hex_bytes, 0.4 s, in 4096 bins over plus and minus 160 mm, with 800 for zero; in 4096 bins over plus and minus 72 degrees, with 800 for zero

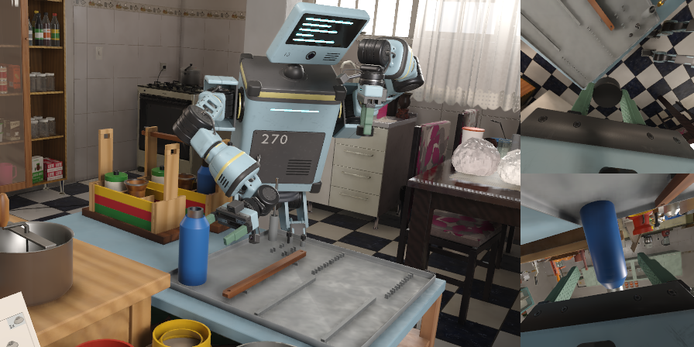R -89 500 1377, -63 26 -73, 76 0 -65, 104. L 308 223 1542, 0 100 0, 0 0 100, 46. Base. Camera 1397, 2 23 97, 100 -7 0

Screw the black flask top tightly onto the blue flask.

8067FB7FE8008008000DF8A17839067FA7F97A8AC5800800800
